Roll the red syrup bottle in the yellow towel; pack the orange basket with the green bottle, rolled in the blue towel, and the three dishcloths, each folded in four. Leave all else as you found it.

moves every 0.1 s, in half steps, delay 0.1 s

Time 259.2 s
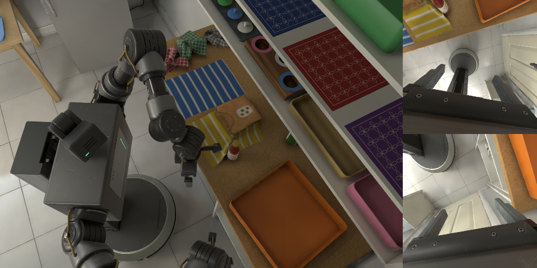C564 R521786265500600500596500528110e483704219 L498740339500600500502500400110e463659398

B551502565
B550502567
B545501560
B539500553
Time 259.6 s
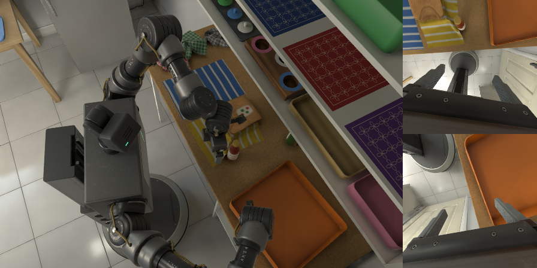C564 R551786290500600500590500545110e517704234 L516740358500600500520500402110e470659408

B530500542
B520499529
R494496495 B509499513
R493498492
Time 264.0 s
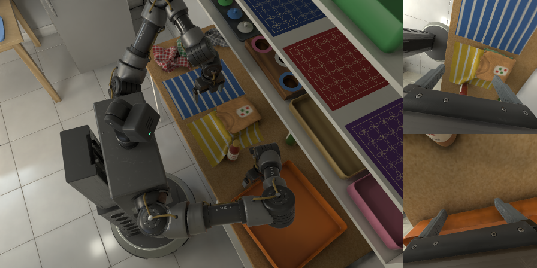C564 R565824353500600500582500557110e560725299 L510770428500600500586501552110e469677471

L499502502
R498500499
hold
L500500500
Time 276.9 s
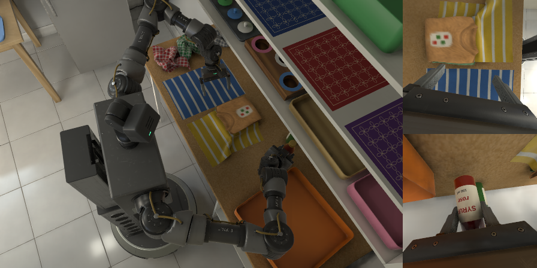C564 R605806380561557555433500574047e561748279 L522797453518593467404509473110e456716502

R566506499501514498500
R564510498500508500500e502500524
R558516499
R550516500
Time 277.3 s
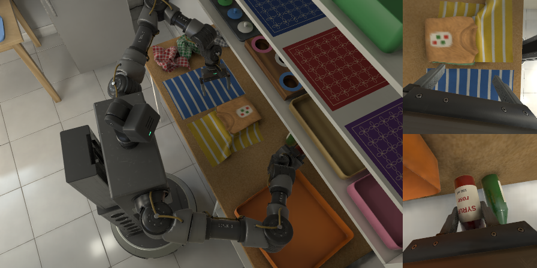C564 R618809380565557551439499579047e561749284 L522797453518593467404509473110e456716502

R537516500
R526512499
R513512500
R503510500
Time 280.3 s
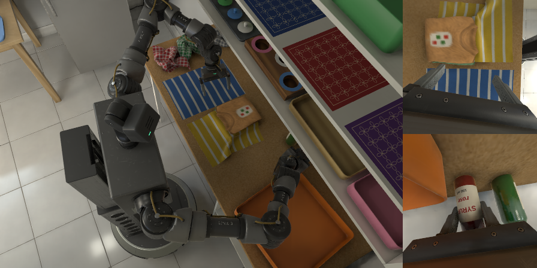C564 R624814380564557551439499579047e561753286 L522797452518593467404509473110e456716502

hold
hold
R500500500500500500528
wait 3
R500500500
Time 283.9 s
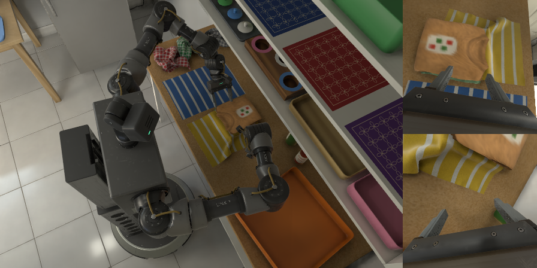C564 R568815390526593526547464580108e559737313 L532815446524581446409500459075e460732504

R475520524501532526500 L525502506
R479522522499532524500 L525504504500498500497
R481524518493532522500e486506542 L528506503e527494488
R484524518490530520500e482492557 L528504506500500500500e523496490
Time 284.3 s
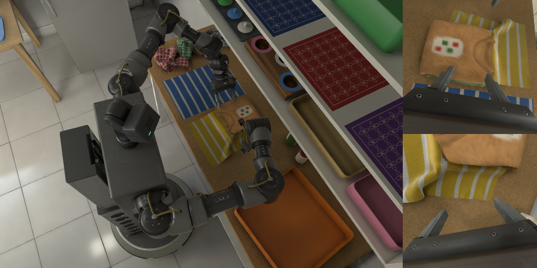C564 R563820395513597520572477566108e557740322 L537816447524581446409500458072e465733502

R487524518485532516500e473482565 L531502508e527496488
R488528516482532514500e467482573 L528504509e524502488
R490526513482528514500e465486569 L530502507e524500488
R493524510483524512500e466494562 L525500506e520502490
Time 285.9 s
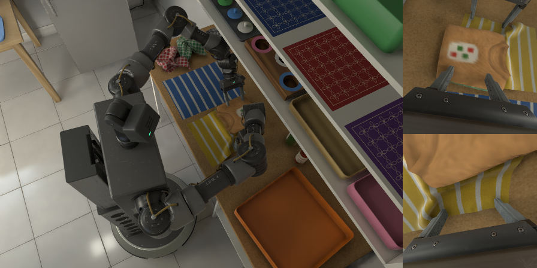C564 R560828399500600500591500541108e546739344 L547817450524581446409500459072e472733499

hold
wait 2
L500502500
L500504500
L500506500
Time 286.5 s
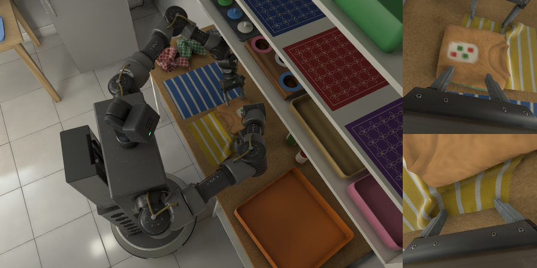C564 R560829399500600500591500541108e546739344 L547817450524581446409500459072e472734499

L500508500
L498508499
L498508499
L500508500
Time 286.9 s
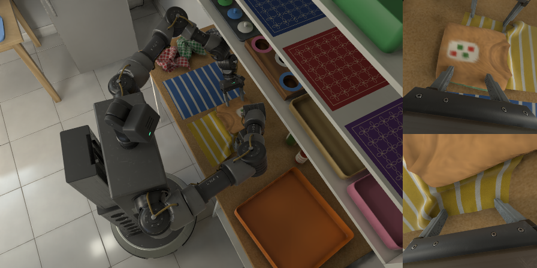C564 R560829399500600500591500541108e546739344 L547819450524581446409500459072e473734499

L500500500
hold
hold
hold
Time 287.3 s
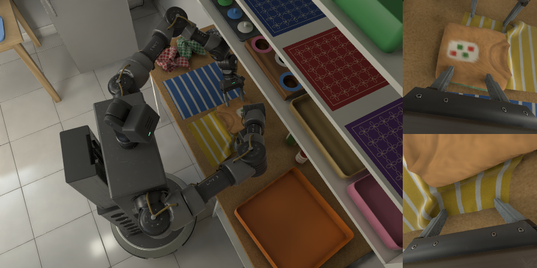C564 R560829399500600500591500541108e546739344 L547819450524581446409500459072e473734499

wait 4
L501504498
L501506498
L500508500
L500500500
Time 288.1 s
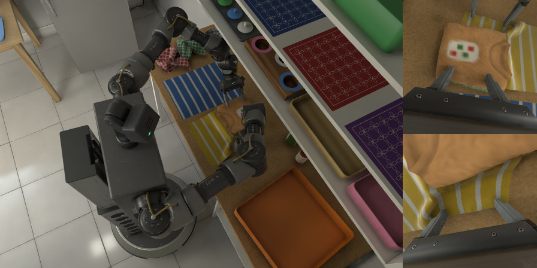C564 R560828399500600500591500541108e546738344 L547819450524581446409500459072e473735498

hold
hold
hold
hold
hold
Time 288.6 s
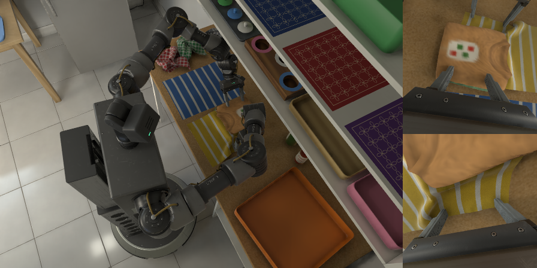C564 R560828399500600500591500541108e546739344 L547819450524581446409500459072e473735499

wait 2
R500502500
R500506500
R498508499
R498506499
R500504500
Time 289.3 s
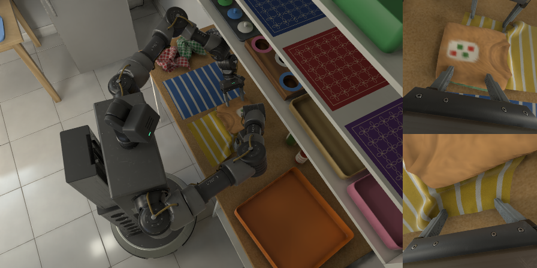C564 R560830399500600500591500541108e546739344 L547819450524581446409500459072e473735499

R500506500
R500506500
R500500500 L500500500
hold
hold
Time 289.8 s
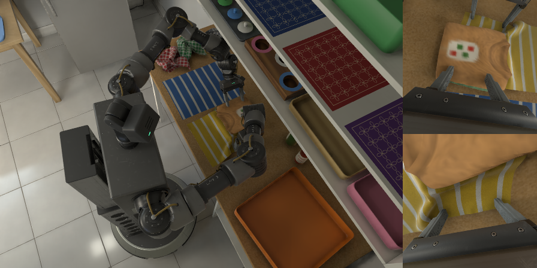C564 R560830399500600500591500541108e546740344 L547819450524581446409500459073e473735499

hold
hold
hold
hold
hold
L500502500
hold
L500504500
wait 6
R500504500
R500508500
R500510500
R501512498
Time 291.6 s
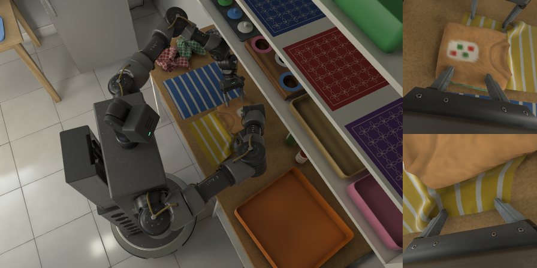C564 R560830399500600500591500541108e546740344 L547819450524581446409500459072e473735499

R504510495500498500500
R506510492
R508508489
R512508484500498500500
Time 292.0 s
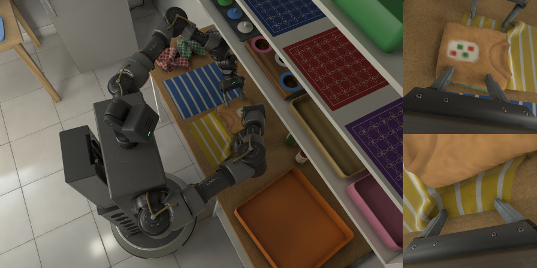C564 R560830399500600500591500542108e547740343 L547819450525581446409500459072e473735499

R514510481
R517510478
R517508478498498499500
R517508478
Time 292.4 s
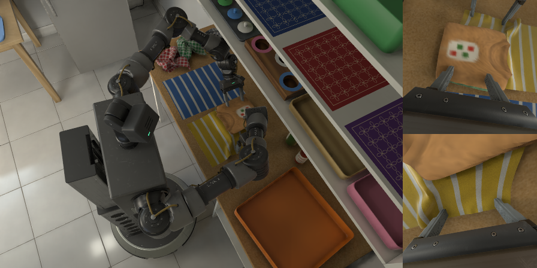C564 R562830396500600501591500542108e548740340 L547819450525581446409500459072e473735499

R517510478500498500500
R517510478500498500500
R515508476
R516510475498498499500
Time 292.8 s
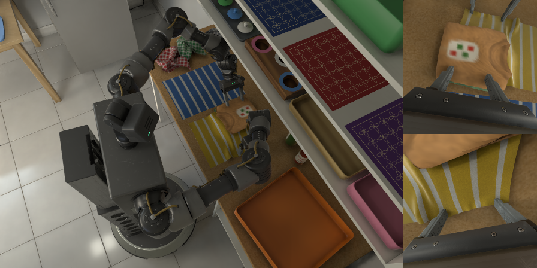C564 R564830393500600501590500544108e550739337 L547819450525581446409500459072e473735499

R517510478498498499500
R514510481
R512510484498498499500
R511510486
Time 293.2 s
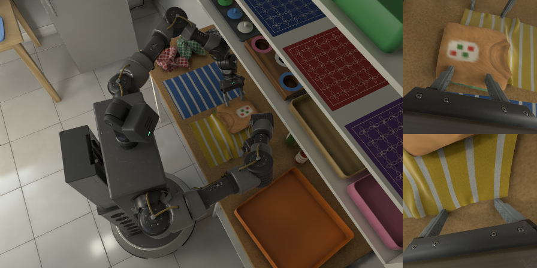C564 R566830390499600501589500545108e552739334 L547819450525581446409500459072e473735499

hold
R506508492
hold
hold
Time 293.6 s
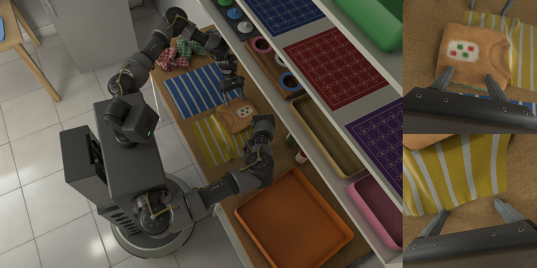C564 R567830389499600501589501545108e552739333 L547819450524581446409500459072e473735499

R504504495498498499495
R504500495498498499481
R503494500
R499490504500500497486
R494492511
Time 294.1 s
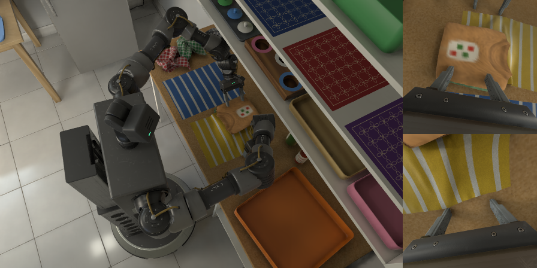C564 R568829388499600500589501546082e552738334 L547819450524581446409500459072e473735499

R494496515498498499491
R490500520498496499500
R488500523498496499491
R486500525500496500500
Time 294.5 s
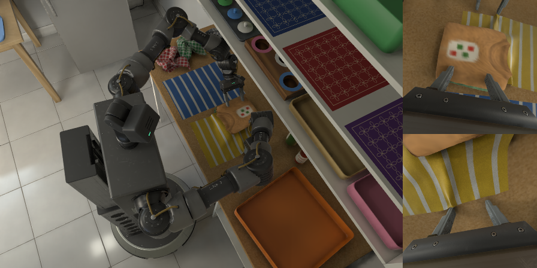C564 R566829392500600500588500547063e550738338 L547819450524581446409500459072e473735499

R488500523500496500491 L500502500
R490502520
R492502514498498499500
R495504506 L500504500
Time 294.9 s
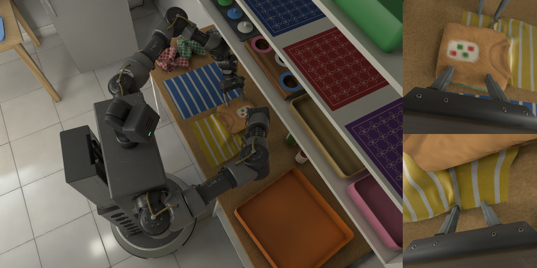C564 R564829396501600499587500549052e547739342 L547819450524581446409500459072e473735499

R500508500
R502512497 L500502500
R502512497
hold
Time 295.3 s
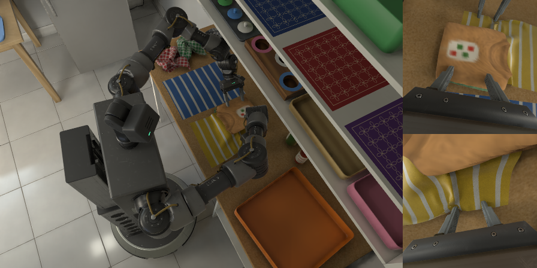C564 R563830396501600499587500549052e547739342 L547819450524581446409500459072e473735499

R502508497 L500504500
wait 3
R502508497500498497500
R502506497
hold
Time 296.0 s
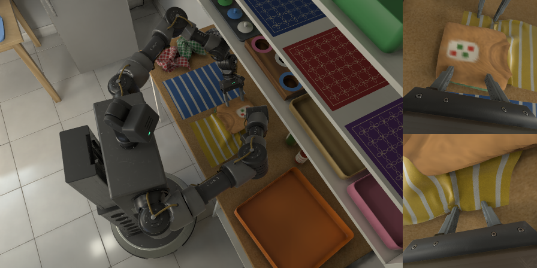C564 R563830396500600499587500549051e547739342 L547819450524581446409500459072e473735499

R502506497500500500492
hold
L500502500
hold
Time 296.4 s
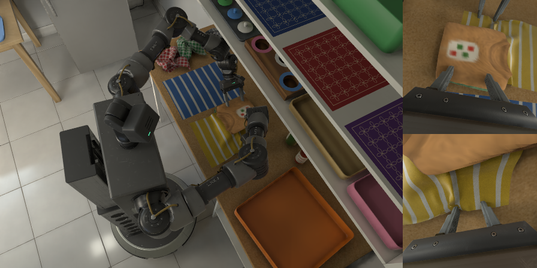C564 R563830396500600499587500550044e547739342 L547819450524581446409500459072e473735499

R503506500500500497500
hold
R503506500500500497493
hold
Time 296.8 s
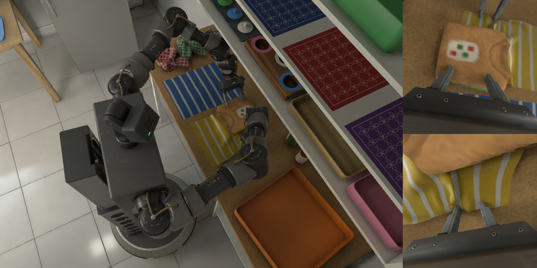C564 R563830396501600499587500550037e547739342 L547819450524581446409500459072e473735499

R504506501501500498497
L503504500
R504504501501500498495
hold
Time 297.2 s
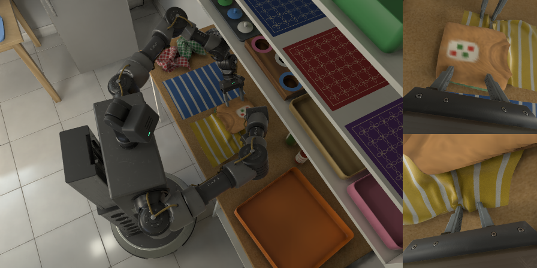C564 R563830396501600499587500550030e548739341 L547819450524581446409500459072e473735498

R504506501498500499497
hold
R503506500500500497495 L502502501
R503506500501500498500
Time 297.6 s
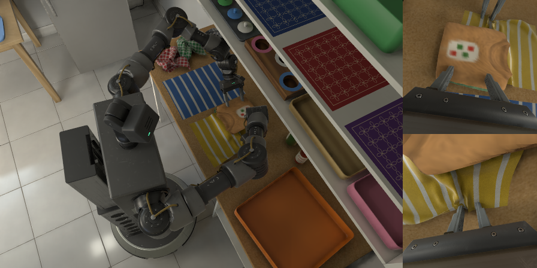C564 R563830396501600499587500550022e547739342 L547819450524581446409500459072e473735498

R503506500501500498497
R503506500500500500490 L500504500
R503506500500500500495
hold
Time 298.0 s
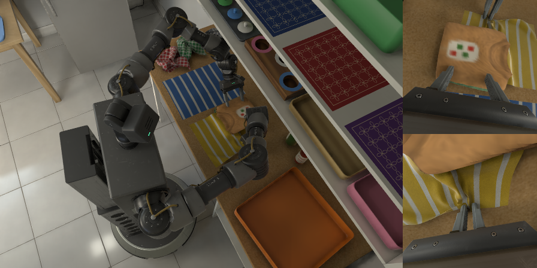C564 R563830396500600499587500550013e548739341 L547819450524581446409500459072e473735499

R504506501500500497496
hold
L502502501
hold
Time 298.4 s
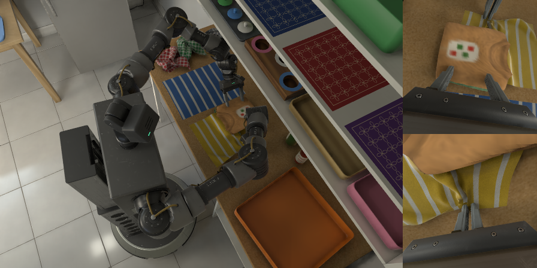C564 R563830396501600499587499550008e547739342 L547819450524581446409500459072e473735499

R503506500500500500495 L503504500
hold
hold
L502502501
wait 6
R501500498
R504498495
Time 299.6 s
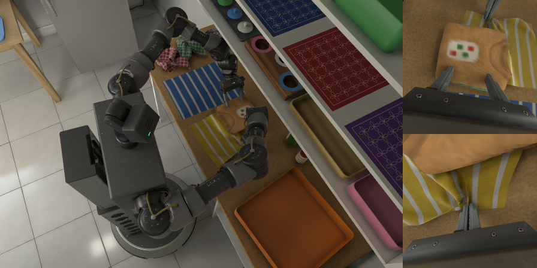C564 R563830396501600499587500550002e548739341 L547819450524581446409500459072e473735499

R506494492
R506490489
R505492486
R506498485
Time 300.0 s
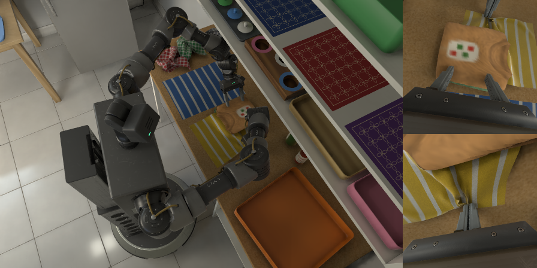C564 R564828394501600499587499550002e549738339 L547819450524581446409500459072e473735499

R509500482
R511500478500498500500
R512500477
R514500475499498502500
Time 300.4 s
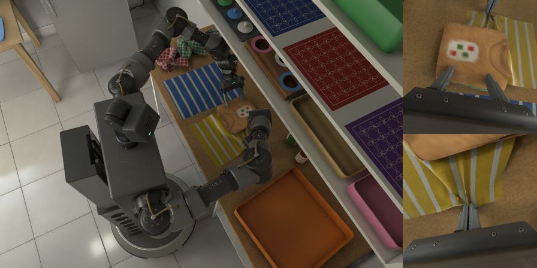C564 R565828391501600500586499550002e550738336 L547819450524581446409500459072e473735499

R515500474
R518500473 L500502500
R518500473500498500500
R515500476
